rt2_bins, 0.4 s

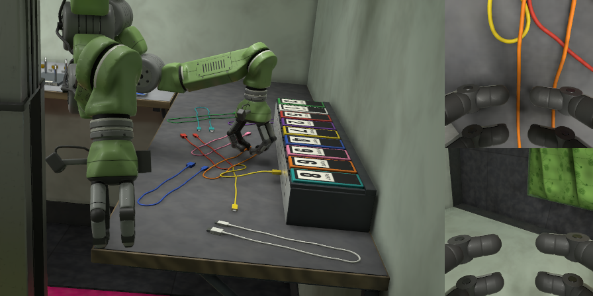R 160 -661 129, 7 -40 -91, 1 91 -40, 26, tips 18 -21 130, 18 21 130, -18 21 130, -18 -21 131. L 484 90 23, 0 0 -100, -81 59 0, 15, tips 18 15 130, 18 -16 131, -18 -16 130, -18 16 130. Base. Camera 190 -1385 523, 14 94 -31, 99 -12 8

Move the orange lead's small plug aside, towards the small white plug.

0 128 128 128 128 128 128 203 128 128 128 128 128 128 128 128 128 128 128 128 127 128 110 128 127 129 225 128 128 128 128 128 128 128 128 128 128 128 128 128 128 128
